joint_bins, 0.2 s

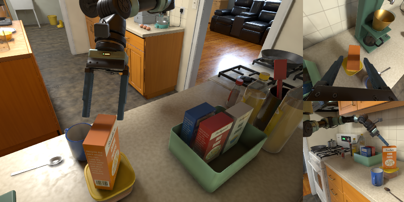R joints -86 98 89 107 -77 -54 147, 556 236 255, 64 7 -77, 10 -99 0, 65. Torso joints 693. Camera 826 386 504, -80 -13 -58, -19 98 4

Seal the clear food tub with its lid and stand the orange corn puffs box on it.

111 135 119 150 123 124 122 208 128
